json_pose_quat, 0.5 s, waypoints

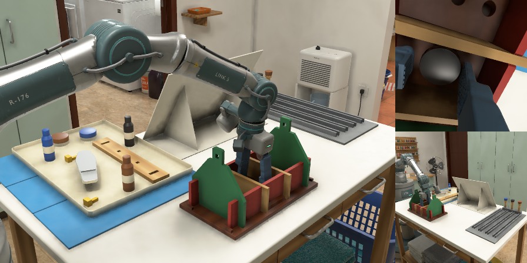R 757 -111 909, -2 10 -99, -1 99 10, 63. Base. Camera -49 -788 1513, 63 66 -41, 72 -69 -1
{"arm": {"position": [0.757, -0.111, 0.909], "rotation": [0.008, 0.007, -0.999, -0.052], "gripper": 0.063}, "base": [0.000, 0.000, 0.000]}

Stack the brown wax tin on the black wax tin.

{"arm": {"position": [0.740, -0.084, 0.972], "rotation": [0.010, 0.036, -0.998, -0.053], "gripper": 0.068}}
